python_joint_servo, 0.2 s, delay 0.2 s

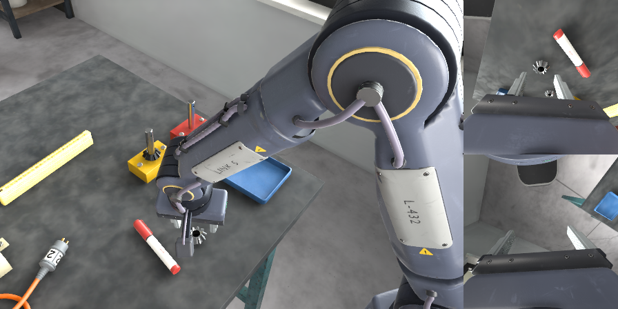R joints -45 25 1 72 -14 98 46, 377 15 1220, 0 0 -100, 0 100 0, 110. L joints 63 12 -6 112 16 33 -85, 240 540 905, 26 -1 -97, 4 100 0, 56. Torso joints 529. Camera -162 474 1506, 70 1 -71, 8 -100 6
right.servo_j([-0.790, 0.441, 0.018, 1.250, -0.249, 1.705, 0.806])
right.gripper.move(0.110)
left.servo_j([1.100, 0.209, -0.104, 1.962, 0.272, 0.577, -1.481])
left.gripper.move(0.056)
torso.move(0.529)

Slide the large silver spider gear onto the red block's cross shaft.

left.servo_j([1.103, 0.225, -0.102, 1.963, 0.278, 0.560, -1.488])
